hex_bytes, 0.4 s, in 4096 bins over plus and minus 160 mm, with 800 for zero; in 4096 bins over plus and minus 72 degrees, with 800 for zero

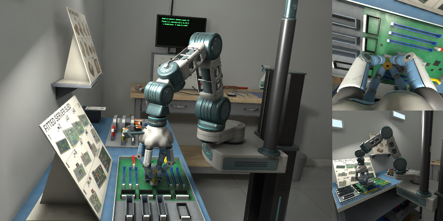R -10 418 926, 1 100 0, 43 0 90, 22, tips 0 -21 157, 21 0 157, 0 20 157, -20 0 157. Base. Camera 486, 1 22 97, 100 -7 0

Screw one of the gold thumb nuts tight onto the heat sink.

8057FA8087FC8064D4CF98007B080B85C80081280085C81379E800812800800800
